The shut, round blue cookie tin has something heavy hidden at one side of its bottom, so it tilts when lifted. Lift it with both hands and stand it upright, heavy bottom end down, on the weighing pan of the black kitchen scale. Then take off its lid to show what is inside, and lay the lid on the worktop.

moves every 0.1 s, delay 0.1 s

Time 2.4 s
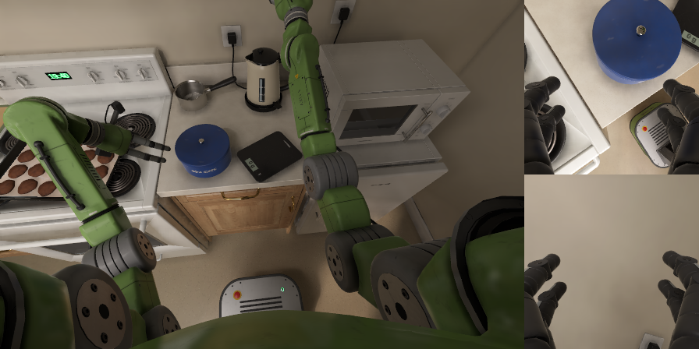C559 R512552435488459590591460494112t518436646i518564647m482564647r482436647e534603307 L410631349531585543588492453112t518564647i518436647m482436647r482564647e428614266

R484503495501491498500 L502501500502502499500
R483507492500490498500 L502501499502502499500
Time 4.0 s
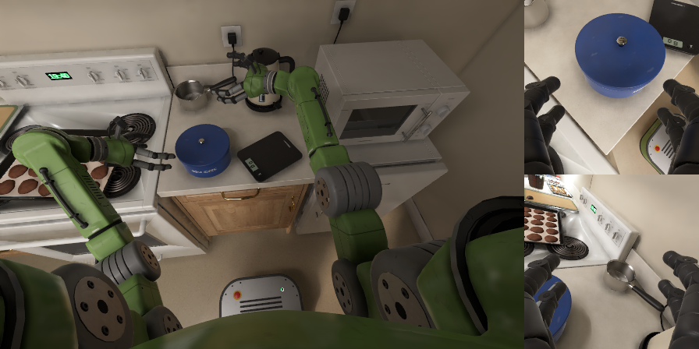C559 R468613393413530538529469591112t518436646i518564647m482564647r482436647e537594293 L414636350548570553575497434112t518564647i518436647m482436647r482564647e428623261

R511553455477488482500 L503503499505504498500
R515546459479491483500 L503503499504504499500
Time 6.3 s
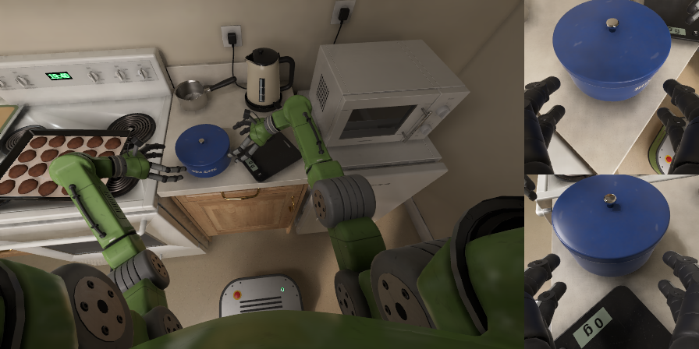C559 R473657371424564507509501600112t518436646i518564647m482564647r482436647e536604292 L419657351555564554570500429112t518564647i518436647m482436647r482564647e432632258

R488525499 L512525507
R489512500 L510513506
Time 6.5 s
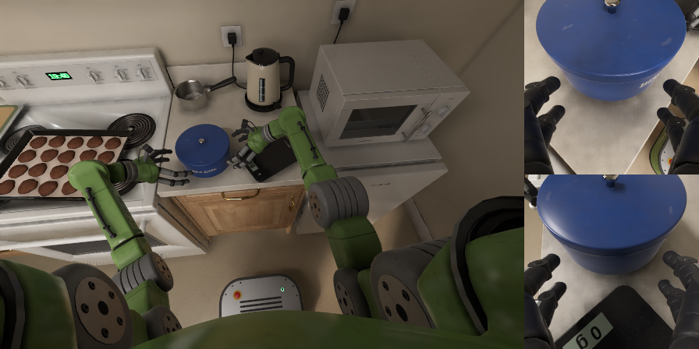C559 R470665371424564506509501600112t518436646i518564647m482564647r482436647e534606293 L422665353555564554570500429112t518564647i518436647m482436647r482564647e433634257

R494504499 L505504503
hold
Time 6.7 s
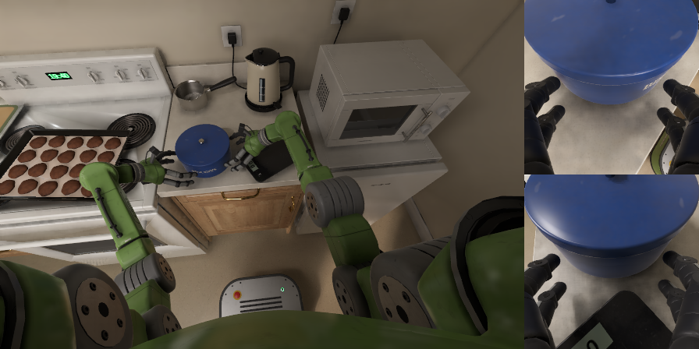C559 R468667371424564507509500600112t518436646i518564647m482564647r482436647e534607294 L424667355554564554570500429112t518564647i518436647m482436647r482564647e433634257

L501499499
R501499499
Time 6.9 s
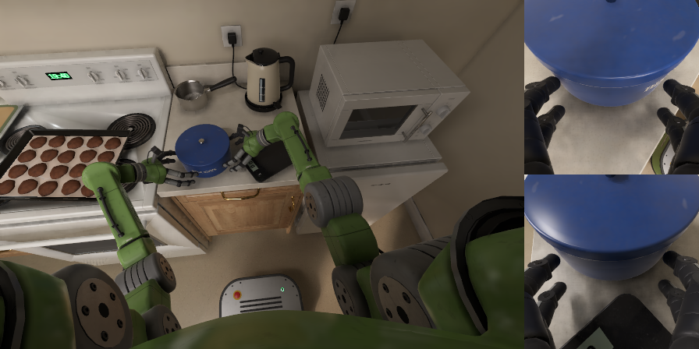C559 R468667371424564507509500600112t518436646i518564647m482564647r482436647e534607294 L424667355554564554570500429112t518564647i518436647m482436647r482564647e433634257

Rt500506500i500497500m500497500r500504500 Lt500495500i500504500m500504500r500496500
R499499499t500507500i500491500m500491500r500505500 L500499500t500494500i500505500m500505500r500495500
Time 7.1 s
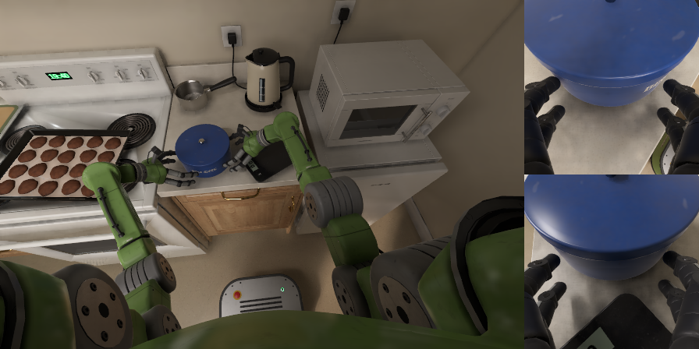C559 R468667371424564507509500600111t518436646i518564647m482564647r482436647e534607294 L424667355554564554570500429112t518564647i518436647m482436647r482564647e433634258

R497499499i500491500m500491500r500505500e499505500 L501499500i500505500m500505500r500495500e499499502
R496499497t500502500i500496500m500496500r500505500e499506498 L504499499500499500500i500505500m500505500r500495500e502500499
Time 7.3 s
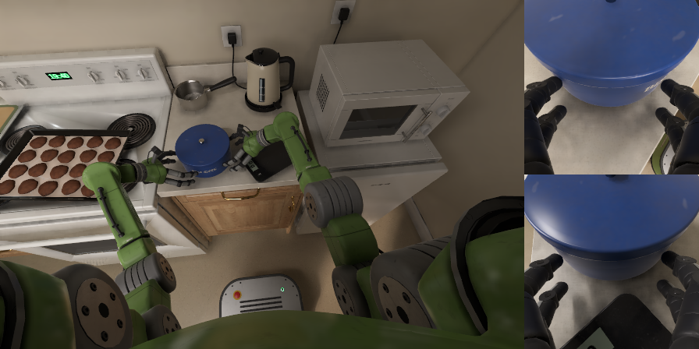C559 R467667371424564507509500600101t518442646i518559647m482558647r482440647e533608293 L424667355554564554570500429103t518559647i518440647m482440647r482560647e433634258

R495499493500501500500i500496500m500497500r500505500e499507493 L508499499500498500500i500505500m500505500r500495500
R490499488500502500500t500501500i500499500e498511487 L514498498500497500500t500499499m500504500r500496500e503502498
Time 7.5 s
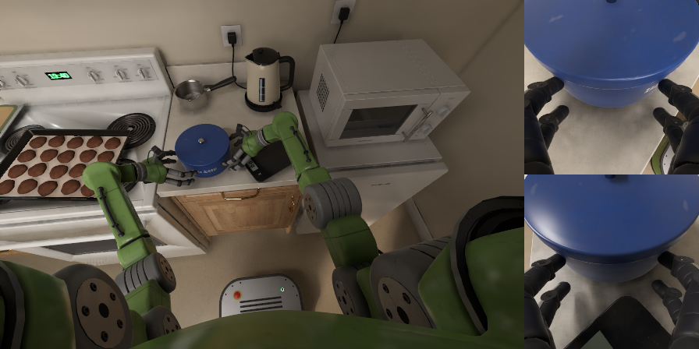C559 R467667370424564508510500599100t518443646i518560646m482556647r482443647e533609292 L425667355553565555571500430103t518558647i518439646m482443646r482558646e434634256

R486499485500503500500t500502500i500498501e497512484 L520498498501497500500t500498500i500507501e505500497
R484499484501503500500t500505501i500484503m500491501r500510501e497505492 L523498498501497500500t500495501i500517503m500510501r500490501e512503488
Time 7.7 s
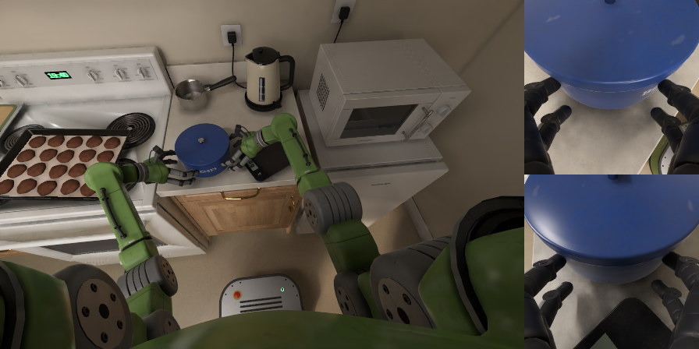C559 R465666368424565510513501599108t518443646i518567644m482555647r482445647e533611288 L427666355552565556574499433111t518558646i518431643m482445646r482555646e437634254

R484497486501501500500e496504489 L522497498502499500500t500494501i500525505m500512501r500488501e507502494
R488494490i500472506m500492500e497501495 L517494500t500496501i500527507m500508501r500492501e504500497
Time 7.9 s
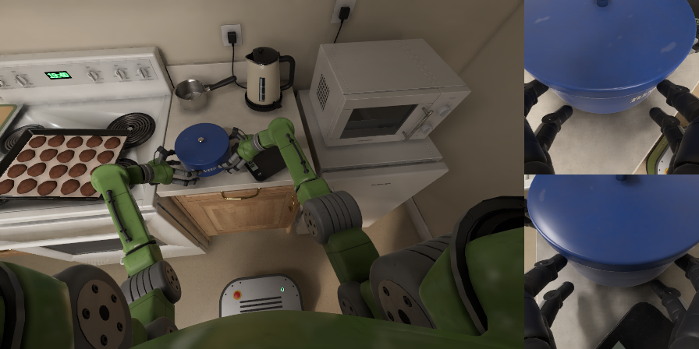C559 R463667366425565513518501598116t518446647i518578640m482551647r482450647e533612284 L430666354549565558577499436116t518555647i518423640m482449647r482550647e439635251

R490488493t501504500r500504500e497496501 L512489501e500498503
R490481495501495501500e497494503 L510482503501505501500e497496507
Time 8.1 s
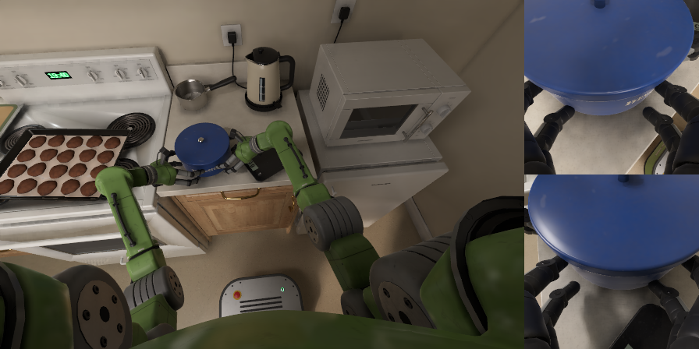C559 R463666365425565515520501598118t518446647i518579640m482552647r482454647e533612283 L431665354548564559578499438117t518554647i518421640m482447647r482545647e439635250

R491474495 L510475503e496496509
R491470495 L510470502e496494511
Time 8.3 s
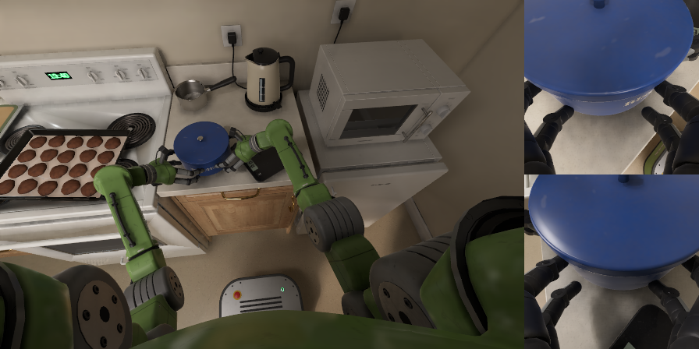C559 R463662365425565515521501598116t518447647i518579640m482552647r482455647e534611282 L431662354547565560579499438117t518553648i518421640m482447647r482545648e439635251

R492472494e496492506 L510473501e496492510
R492483495 L510483502
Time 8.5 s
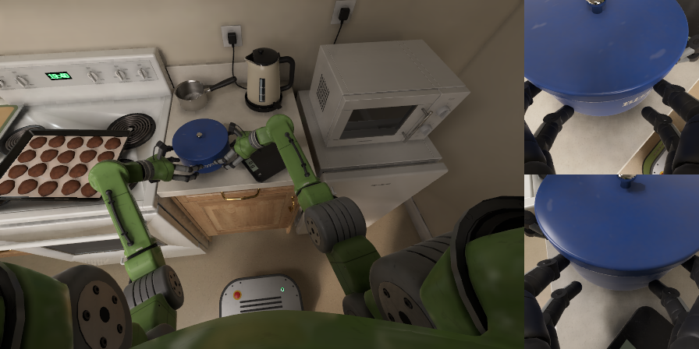C559 R463657365425565515521501598115t519448647i518579640m482552647r482455647e534610282 L431656354547565560579499439116t518553648i518421640m482447647r482545648e439634251

R492494495 L510494502
hold
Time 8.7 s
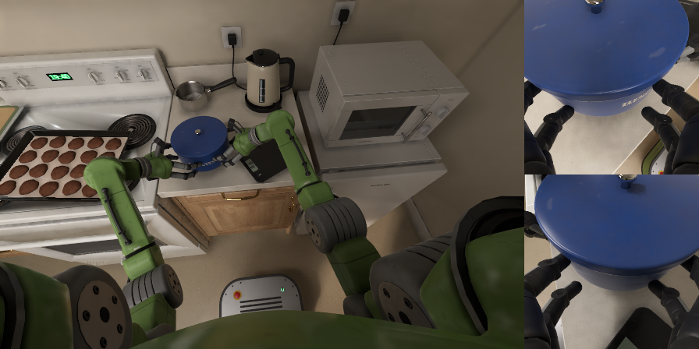C559 R463655365425565515521501598114t519448647i518578640m482552647r482455647e534610282 L431655354547565560579499439115t518552648i518421640m482447647r482545648e439634252

hold
R504497494502496500500 L522497503502509500500
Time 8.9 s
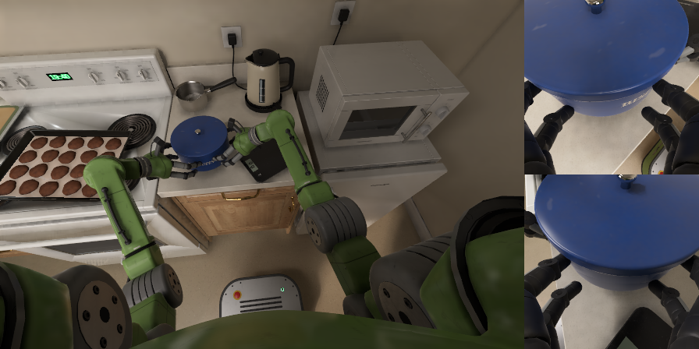C559 R463655365425565515521502598114t519448647i518578640m482552647r482455647e534610282 L431655354547565560579499439115t518552648i518421640m482447647r482545648e439634251

R519496492502498500500e507507493 L535496504502511500500
R530496491502499500500m500493501e511514489 L546495504502512501500e500502507
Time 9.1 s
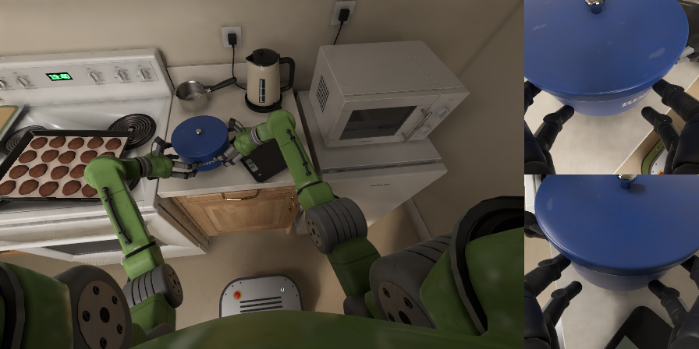C559 R467654365426565517524501597114t519448647i518578640m482552647r482455647e537611278 L435654354549565559578499437115t518552648i518421640m482447647r482545648e440634251

R536496491501500500500t500500501m500494501r500499500e512515488 L553495504501513501500e505497506
R539496492501500500500i500471508 L555495505502514500500e505496508
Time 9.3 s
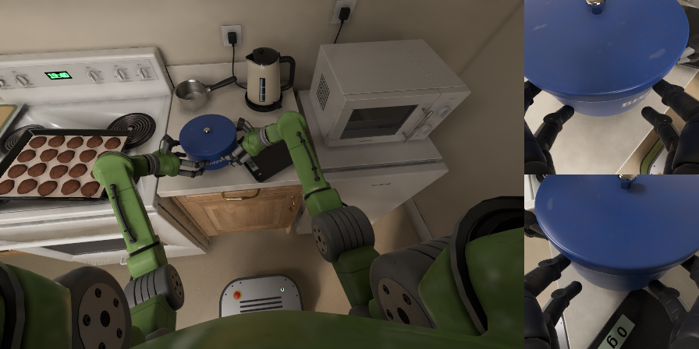C559 R475652364427565521528501596114t519448647i518578640m482552647r482455647e540613274 L443652355551565557575499434115t518552648i518421640m482447647r482545648e441633251

R539497493501500501500i500471507m500495500r500498500 L555496505502514500500
R537497493501500500500t500501500i500470508m500493501r500501500 L554497506501514500500
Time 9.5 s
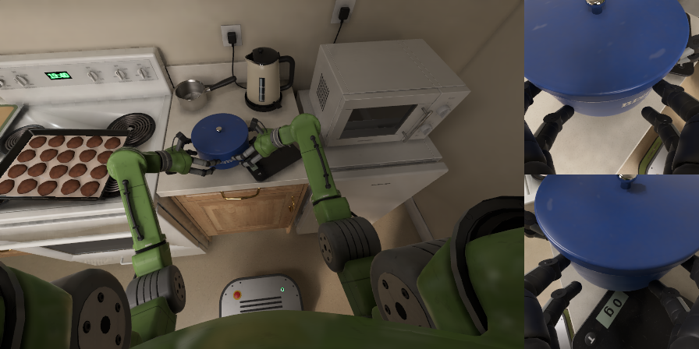C559 R485652364428565524533501594114t519448648i518578640m482552647r482455647e542614271 L452652356554565554571499430115t518552648i518421640m482447647r482545648e442633252

R537496493502501500500i500469508m500492501 L554496506501514500500
R537497493502501500500 L555495504502514500500
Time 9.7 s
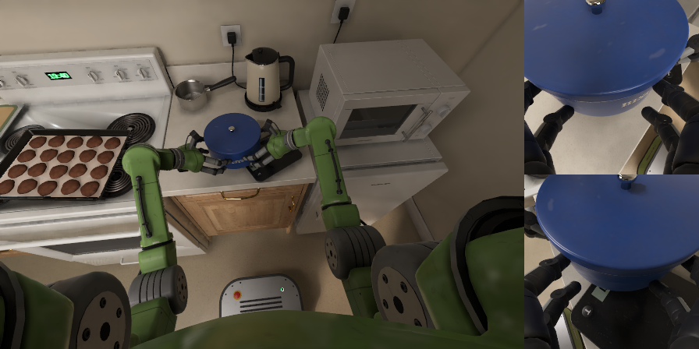C559 R495652363429565528538501592114t519448648i518579640m482553647r482455647e544614266 L462652357557565551567499426115t518552648i518421640m482447647r482545648e443632253

R537497493501500500500t500501500 L556496504502514500500
R537500494501500500500 L556498504502514500500
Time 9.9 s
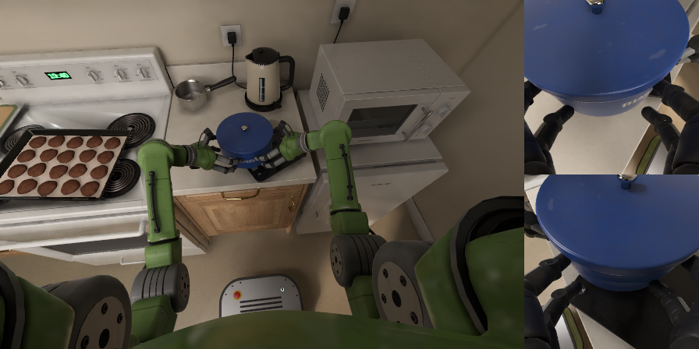C559 R506651362431564533543501590114t519448647i518579640m482553647r482456647e546614263 L472652358559565548563499422115t518552648i518421640m482447647r482545648e445632255

R535504495502500500500 L554502504502513500500
R527513496502498499500 L546512502501511500500
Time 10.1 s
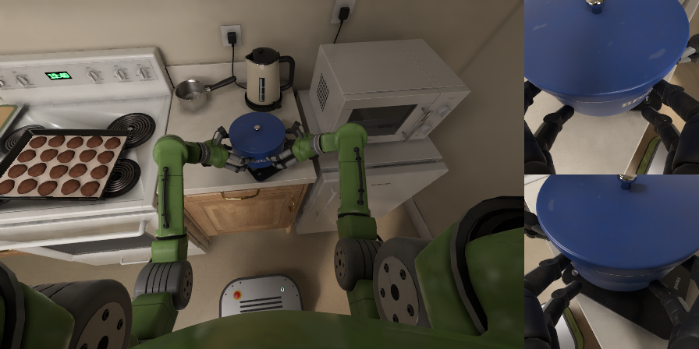C559 R516652361432564536548501588114t519448647i518579640m482553647r482456647e547614262 L482652359562565545559499419115t518552648i518421640m482447647r482545648e446632257

R517520497i500469507 L536519500501509500500
R506519498 L525517499
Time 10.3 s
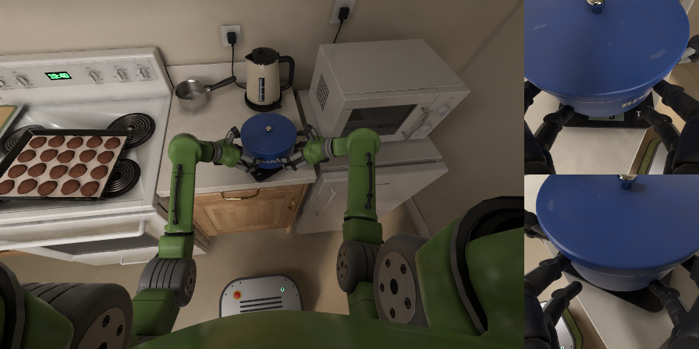C559 R523656361434564538551501586114t519448647i518579640m482553647r482456647e547616262 L489656360563565542557499418115t518552648i518421640m482447647r482545648e447633258

R497514499 L516512499
R492511498 L511509498502507500500
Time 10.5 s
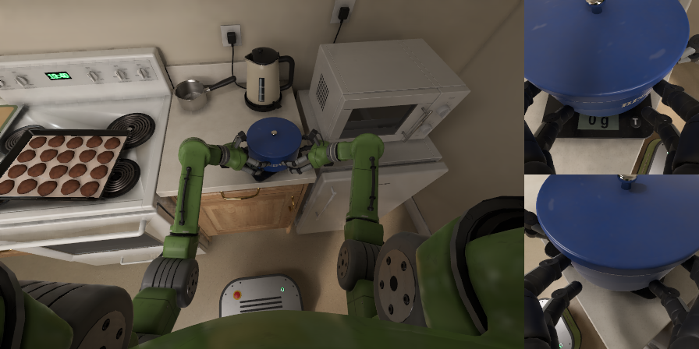C559 R526659361434564538550501586114t519448647i518579640m482553647r482456647e548616262 L492659360563565543557499417115t518552648i518421640m482447647r482545648e447634257

R490511497 L510510497
R490511497499494500500 L510510498
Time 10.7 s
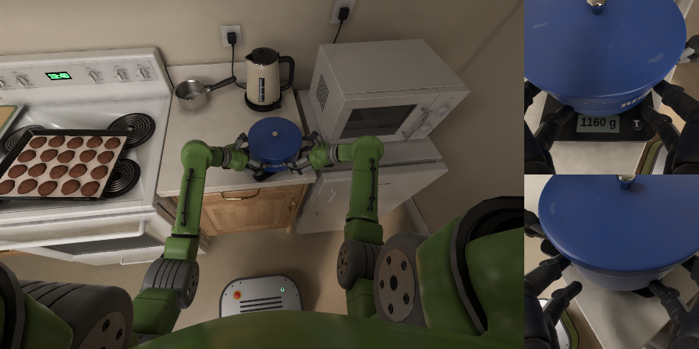C559 R526660362434564540550499586114t519449647i518579640m482553647r482456647e548617263 L492660361563564544556501417116t518552648i518420640m482446647r482545648e447634258

hold
hold
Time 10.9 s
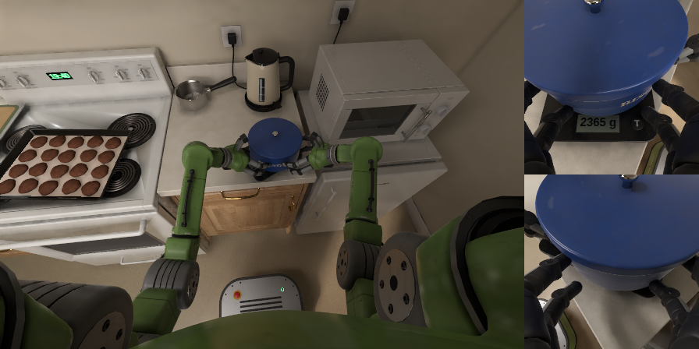C559 R526661362434563540551498586114t519449647i518579640m482553647r482456647e548618263 L492661361563563544556502417116t518552648i518420640m482446647r482545648e447635258

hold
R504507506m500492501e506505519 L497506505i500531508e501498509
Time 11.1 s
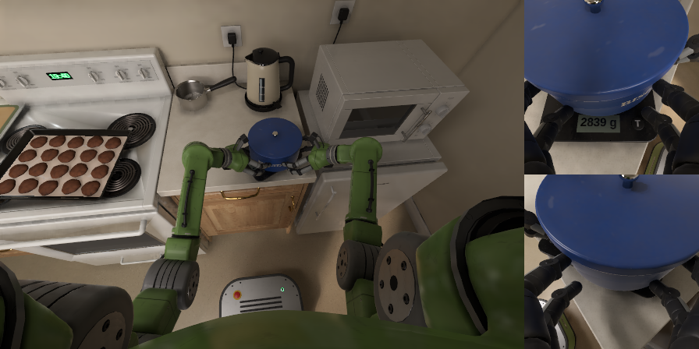C559 R526661362434563540550497586115t519449647i518579639m482553647r482456647e548618263 L492661361563563545556503417116t518552648i518420640m482447647r482545648e447635258

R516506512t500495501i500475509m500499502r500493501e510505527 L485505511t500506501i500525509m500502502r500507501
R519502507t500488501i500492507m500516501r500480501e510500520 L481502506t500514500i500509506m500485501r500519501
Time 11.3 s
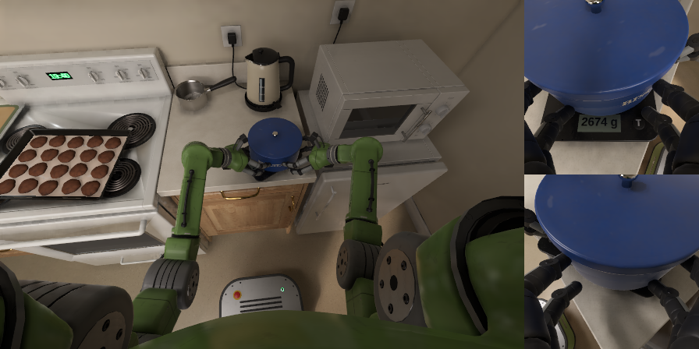C558 R528661364433563539549498587105t519447647i518568643m482547648r482456647e550619268 L490661363564563543555502416107t518553648i518430644m482452648r482545648e447634261

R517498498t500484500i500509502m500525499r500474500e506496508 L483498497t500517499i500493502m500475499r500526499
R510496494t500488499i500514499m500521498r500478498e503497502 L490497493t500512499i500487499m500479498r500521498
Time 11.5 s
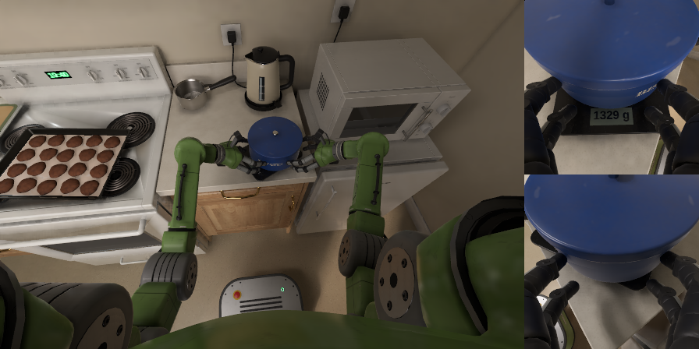C559 R532661364432564536547500588108t519439648i518563648m482558649r482443649e551618267 L486661362565564541553501415110t518563648i518437648m482442649r482558649e445633260

R503497494t500490499m500511498 Lt500509499
Rt500494499
